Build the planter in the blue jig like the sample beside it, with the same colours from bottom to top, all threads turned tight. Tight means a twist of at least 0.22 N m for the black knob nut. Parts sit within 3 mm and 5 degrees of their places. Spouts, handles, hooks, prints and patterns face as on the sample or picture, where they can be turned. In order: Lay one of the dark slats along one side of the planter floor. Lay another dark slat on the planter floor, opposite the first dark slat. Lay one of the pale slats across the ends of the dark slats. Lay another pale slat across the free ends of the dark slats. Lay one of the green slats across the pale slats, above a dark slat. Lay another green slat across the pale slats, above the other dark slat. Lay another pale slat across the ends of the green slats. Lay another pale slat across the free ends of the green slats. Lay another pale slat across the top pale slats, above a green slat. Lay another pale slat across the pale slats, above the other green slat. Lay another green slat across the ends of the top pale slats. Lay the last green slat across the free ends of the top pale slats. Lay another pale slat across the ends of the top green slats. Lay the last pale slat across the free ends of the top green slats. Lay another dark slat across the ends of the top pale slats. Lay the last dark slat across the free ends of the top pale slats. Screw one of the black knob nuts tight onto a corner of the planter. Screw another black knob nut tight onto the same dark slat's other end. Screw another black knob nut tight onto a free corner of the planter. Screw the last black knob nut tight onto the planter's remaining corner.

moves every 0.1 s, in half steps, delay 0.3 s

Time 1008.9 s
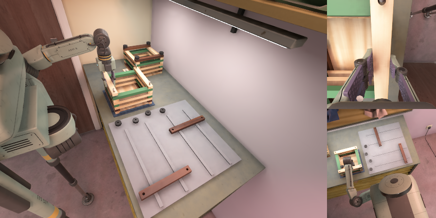C544 R434631434500600500413500451029e355595396

hold
R500502500499500502510
R500502500499500502509
R500500500500500500500
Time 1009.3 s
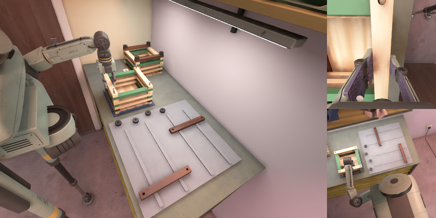C544 R434632434500600501413501451029e355596396

hold
R500494500
R500486500
R500470500
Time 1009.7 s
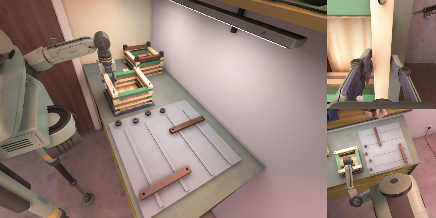C544 R434632434500600500413500451038e355596396

R503450499e511474498
R515432496500494500500e523456498
R538424487500486500500e540462515
R565436478500478500500e559476534
